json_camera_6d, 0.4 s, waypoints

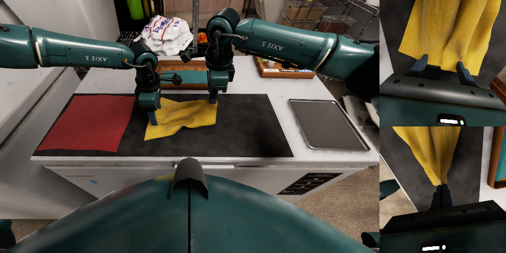R 73 -88 519, 0 61 79, 2 -79 61, 2. L -120 -45 580, 0 62 79, -4 79 -62, 70. Base. Head 0 52. Camera 1288, 0 -62 -79
{"right": {"position": [0.073, -0.088, 0.519], "rotation": [-1.000, -0.011, 0.013, 0.016, -0.793, 0.609], "gripper": 0.002}, "left": {"position": [-0.120, -0.045, 0.580], "rotation": [0.999, 0.030, -0.022, -0.037, 0.787, -0.615], "gripper": 0.070}, "base": [0.000, 0.000, 0.000], "head": [-0.002, 0.909]}

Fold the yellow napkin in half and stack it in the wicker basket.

{"right": {"position": [0.073, -0.088, 0.519], "rotation": [-1.000, -0.011, 0.013, 0.016, -0.793, 0.610], "gripper": 0.000}, "left": {"position": [-0.120, -0.043, 0.584], "rotation": [0.999, 0.030, -0.023, -0.038, 0.781, -0.623], "gripper": 0.091}, "base": [0.000, 0.000, 0.000], "head": [-0.001, 0.909]}
